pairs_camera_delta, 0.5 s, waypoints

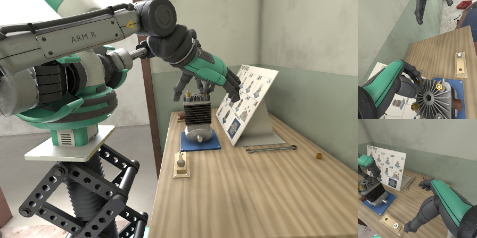R 58 -57 480, 0 61 79, 99 -13 10, 96, tips 15 -17 120, 21 111 121, 4 111 122, -13 112 119, -28 109 99. L 94 -103 748, 9 95 30, -58 -20 79, 5, tips 16 -36 123, 23 -55 123, 6 -56 123, -10 -40 64, -21 -39 58. Base. Camera 347, -9 -95 -30

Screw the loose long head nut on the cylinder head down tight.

R: position x=+0 y=+1 z=-1 rotation rx=+0.0 ry=+0.0 rz=+0.0 thumb thumb_x=+0 thumb_y=+0 thumb_z=+0 index index_x=+0 index_y=+1 index_z=-1 middle middle_x=+0 middle_y=-1 middle_z=+1 little little_x=+0 little_y=+0 little_z=+1 | L: position x=+1 y=+1 z=-2 rotation rx=+4.2 ry=+44.0 rz=+14.3 grip=-5 thumb thumb_x=+2 thumb_y=-32 thumb_z=-16 index index_x=-2 index_y=+11 index_z=-5 middle middle_x=+0 middle_y=+15 middle_z=-7 ring ring_x=+0 ring_y=+0 ring_z=-4 little little_x=+1 little_y=+0 little_z=-4 | base forward=+0 left=+0 turn_left=+0.0
